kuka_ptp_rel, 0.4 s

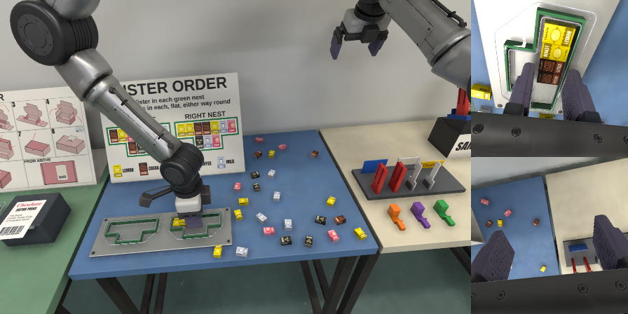R joints -24 3 -23 138 -15 -94 17, 269 -135 324, 37 0 -93, 0 -100 0, 94. L joints 9 49 -112 92 -11 -43 23, -11 319 33, 0 0 -100, 100 0 0, 35. Torso joints 671. Base. Camera -456 207 576, 78 0 -63, -6 -100 -6

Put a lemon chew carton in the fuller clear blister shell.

R: PTP_REL {A1 0.00, A2 0.04, A3 0.05, A4 0.04, A5 0.04, A6 -0.02, A7 -0.02}
L: PTP_REL {A1 -0.04, A2 -0.86, A3 1.27, A4 4.41, A5 2.43, A6 -4.87, A7 0.00}
L: GRIP(31.6)
